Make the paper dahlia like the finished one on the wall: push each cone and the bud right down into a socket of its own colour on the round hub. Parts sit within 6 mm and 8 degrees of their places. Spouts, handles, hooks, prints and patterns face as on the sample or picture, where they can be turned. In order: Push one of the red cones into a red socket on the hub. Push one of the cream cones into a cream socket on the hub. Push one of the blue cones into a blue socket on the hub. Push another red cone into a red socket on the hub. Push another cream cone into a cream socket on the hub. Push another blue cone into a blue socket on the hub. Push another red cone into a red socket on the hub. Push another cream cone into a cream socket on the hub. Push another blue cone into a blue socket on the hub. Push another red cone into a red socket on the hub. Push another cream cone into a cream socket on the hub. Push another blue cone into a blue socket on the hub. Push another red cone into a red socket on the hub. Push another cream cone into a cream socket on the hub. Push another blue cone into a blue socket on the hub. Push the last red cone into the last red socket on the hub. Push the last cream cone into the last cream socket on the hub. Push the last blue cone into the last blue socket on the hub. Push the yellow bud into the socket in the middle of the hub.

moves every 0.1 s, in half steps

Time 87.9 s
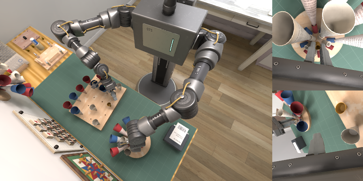C566 R451694321526577441451563561000e387626400 L483713256490600499498501600014e539627289

R454484571527482527500e504422515
R454484571530480526500
R454486571530478526500
R454488571529478524500
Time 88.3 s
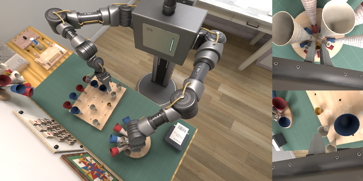C566 R441690337517591462432539562000e387611404 L483713256490600499498501600014e539627289

R451486572529478524500
R452488571530476522500
R452490571531476520500
R449492576531476518500e508466512
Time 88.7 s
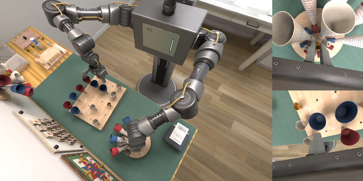C566 R431688353507598484418515555000e388603408 L483713256490600499498501600014e540627289

R446494579530478517500e509466515
R448498575523482512500e500484526
R453504567517488507500
R467514545509494504500
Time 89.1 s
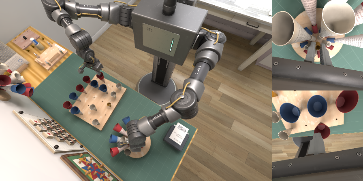C566 R420688368501600499411501546000e387600415 L483713256490600499498501600014e540627289

R484518521
R495512507
hold
hold
hold
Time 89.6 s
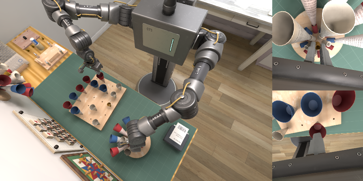C566 R419690370500600501411500545000e386602417 L483713256490600499498501600014e540627289

R500504500 L499496502500498500500
R500512500 L500488500500492500500
R499526502 L500488500500484500500
R501536503 L500490500500476500500
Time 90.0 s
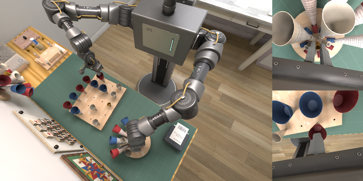C566 R419694370500600501411500545000e386604416 L482712256491600498489501599014e540627289

R501542503499502502500 L499494502500468500500
R499542502 L499496502500466500500
R500534500 L501494503500468500500
R500522500498500499511 L501494503499474502500
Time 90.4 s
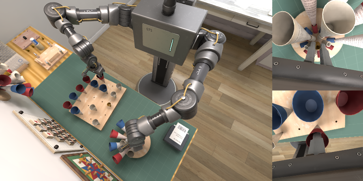C566 R419703369500600500411500546000e385609413 L482711256491600496465501594014e540628289

R502510501 L501502503499486502500
R501504503 L501510503500494500500
L500508500
hold
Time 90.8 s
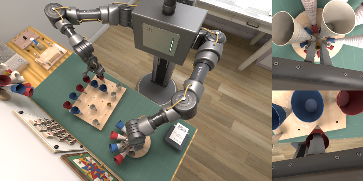C566 R419703370500600500411500546001e385611413 L482713256491600496460501592014e540629288

hold
hold
R500486500
R500468500e506474507
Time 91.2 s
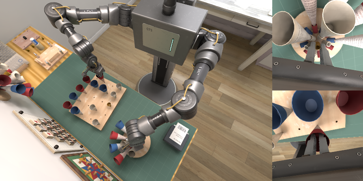C566 R419701370500600500411500546009e385610414 L482713256491600496460501592014e540629288

R501442498e510456513
R502420496498500499500
R504404491492500499500
R507396483486500496500e518432545
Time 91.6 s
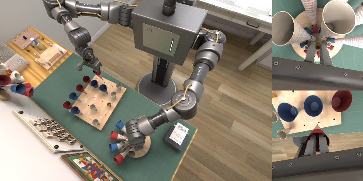C566 R420683368501600495411503546009e387600419 L482713256491600496460501592014e540629288

R517400466479500493500e517438547
R526412450472502490500e514462539
R535438435467502490500e503490519
R541460420465502489500e495510496
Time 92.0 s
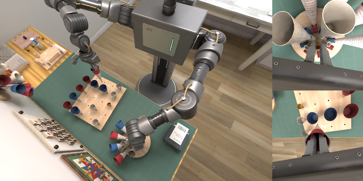C566 R426666357507596474412519545009e389591427 L482713256491600495460501592014e540629288

R551486413464502488500
R555508413464502488500
R560524413464502487500
R561536415464502487500
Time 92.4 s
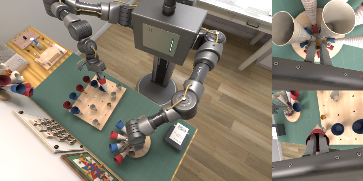C566 R438668337515585450416537539009e388597419 L482713256491600495460501592014e540629288

R561548420464502488500e494558439
R561556424465502489500
R562560429468502488500
R560562432468502488500
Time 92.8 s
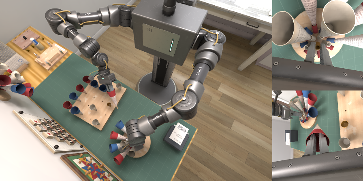C566 R452680321520569430420552529009e387612404 L482713256491600495460501592014e540629288

R558564436470502489500
R558568436472502490500e511630455
R557566435477502492500
R557564435483500495500
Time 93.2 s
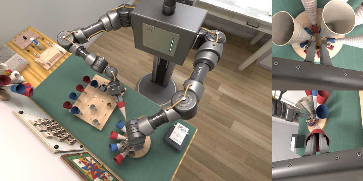C566 R464694307523554419424562519009e390637393 L482713256491600495460501592014e540629288

R550560435488500497500
R541552437
R526536450
R514524467
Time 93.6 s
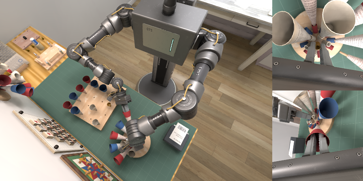C566 R471703294524551417424563517009e398652384 L482713256491600495460501592014e540629288

R506512485
Re502500496
hold
hold
